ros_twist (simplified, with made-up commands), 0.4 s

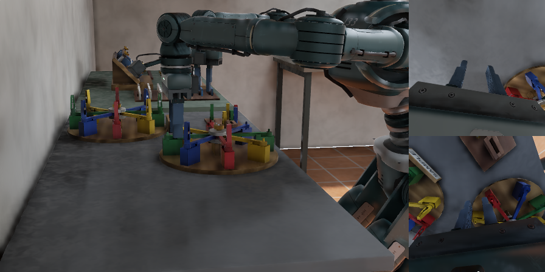R 495 -278 170, 0 0 -100, -97 25 -1, 23. L 520 303 171, 1 0 -100, 24 -97 0, 40. Base. Camera 406 1376 427, 5 -97 -24, -100 -5 0

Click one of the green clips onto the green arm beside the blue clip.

right_twist: {linear: {x: -0.015, y: -0.231, z: -0.002}, angular: {x: -0.01, y: 0.00, z: 0.22}}
right_gripper: {position: 0.023}
left_twist: {linear: {x: 0.000, y: 0.000, z: 0.000}, angular: {x: 0.00, y: 0.00, z: 0.00}}
left_gripper: {position: 0.040}
cmd_vel: {linear: {x: 0.000, y: 0.000}, angular: {z: 0.000}}
